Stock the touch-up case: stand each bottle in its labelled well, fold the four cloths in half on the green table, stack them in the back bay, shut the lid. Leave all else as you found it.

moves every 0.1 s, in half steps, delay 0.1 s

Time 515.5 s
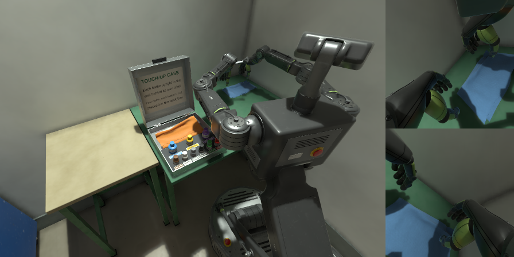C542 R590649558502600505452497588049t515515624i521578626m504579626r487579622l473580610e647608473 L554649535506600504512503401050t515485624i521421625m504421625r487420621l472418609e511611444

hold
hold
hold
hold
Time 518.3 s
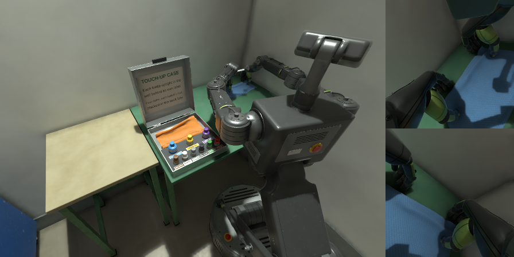C542 R597668568505600502454500589050t514514624i521579626m504579626r487580622l473582610e634616476 L561669546507600501512501401057t514489624i521417625m504417625r487416621l473415609e527618451

Rt501501500i500499499m500499499r500495500l500496500 Lt501498500i500501500r500504500l500503500
R502504494i500499500m500499500r500499500l500498500 L500504494t501499500m500502500r500502500l500501500
R503504492r500496500l500497499 L499504492m500500501r500504500l500503500
R503502492t502505500i500498500m500499500r500496500l500495500 L499504490t501495500i500502500m500502500r500504500l500504500
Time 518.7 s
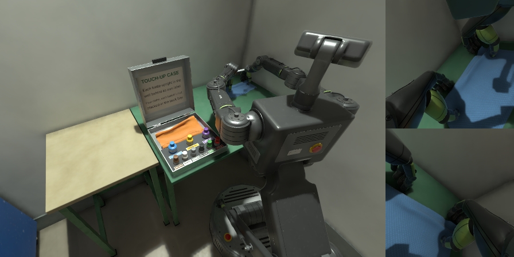C542 R597668568505600502454500589048t514516624i521578625m504579625r487577622l473580610e635616476 L561669545507600502511501401056t515488624i521418625m504416625r487419621l473417609e527618451

R503502492t501502501i500497500m500497500r500498500l500498500 L499504488t501492500i500504500m500503500
R503504492t501503500m500499500r500497500l500496500 L501504488t501489500i500506500m500505500
R503504490t501507499i500496499m500497499r500497500l500497500 L501504488t500493500i500504500m500505500r500502500l500502500
R503504490t501501500i500498500m500497500r501500500l500500499 L499504488t501491499i500505499m500506499r500503500l500503500
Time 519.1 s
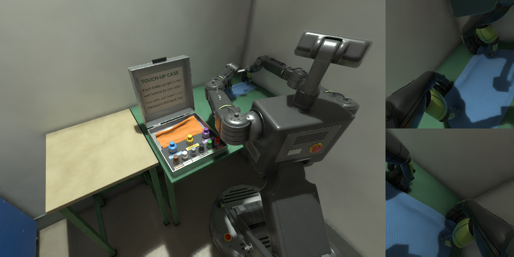C542 R597668567505600503454500589042t514520624i521576625m504577625r487574622l473576609e638617476 L561669544507600502511501401046t515481624i521422625m504418625r487423621l473421609e525618451

R503502492t501502500i500498500m500498500r500497500l500497500 L499504490t501491498i500505499m500507499r500504500l500504500
R502502494t501505500i500497500m500498500r500497500 L499502492i500505500r500504500l500504500
R502502494t502509498i500494499m500497499r500496500l500496500 L499502492t500493499i500504500m500505500r500504500l500504500
R502502494i500494499r500497500 Lt500495500i500504500m500504500r500504500l500503500
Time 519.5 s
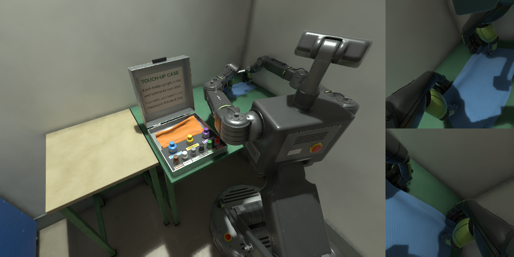C542 R598668566505600503454500589035t514524624i521572625m504574625r487571622l472572609e642617476 L561669543507600501511500401032t516473622i521428625m504424624r487427621l472425609e523619450

R502502494t501508499m500497500r500498500l500498500 L499502492t500496500m500505500r500504500l500503500
R501500492t501505500i500497500m500498500r500498500l500498500 L499502492t500497500i500503500m500505500r500503500l500503500
Rt500504500i500497500m500498500r500498500l500498500 L499502492t500497500i500503500m500505500r500503500l500503500
R502500494t501504500i500496500m500497500r500497500l500497500 L499502492t500497500i500503500m500505500l500503500
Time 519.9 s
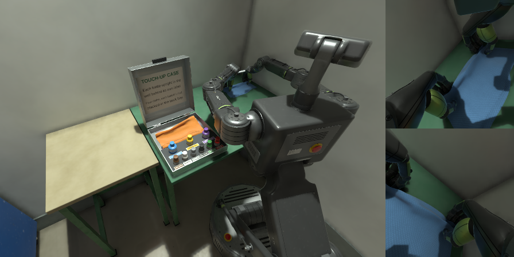C542 R598669566504600503454500589022t515532622i521568624m504570625r488568622l472570609e644618476 L561669542507600502511501401025t516469623i521431625m504426625r487431621l472429609e522619450

R502500494i500496500m500497500r500497500l500497500 L497502490t500497500i500504500m500505500r500503500l500503500
R503500492t500503499i500496499m500497500r500497500l500497500 Lt500497499m500505500r500503500l500503500
Rt500503499i500495499m500497500r500497500l500497500 L499502492t500497499i500503499m500505500r500503500l500503500
R502500494t500503499m500497500r500497500l500497500 L499502492t500497499i500503499m500505500r500503500l500503500
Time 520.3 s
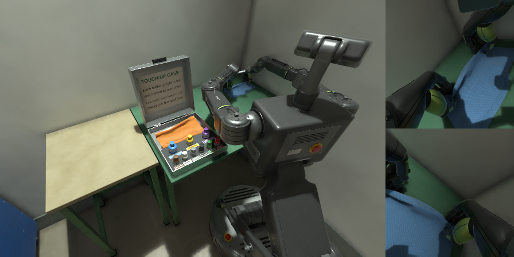C542 R598669565504600503454500589015t516536622i521565624m504567624r488565622l472567609e645618476 L561669541507600502511501401018t516465622i521435625m504430625r487435621l472433609e521619450

R502500494t500502500 L499502490t500498500
R501500492t500502500i500497500
R501500492t500502500i500496500m500499500r500498500l500499500 L499502492t500498500i500502500m500503500r500501500l500501500
R504500494t500502500m500498500l500498500 L499502492m500504500r500502500l500502500
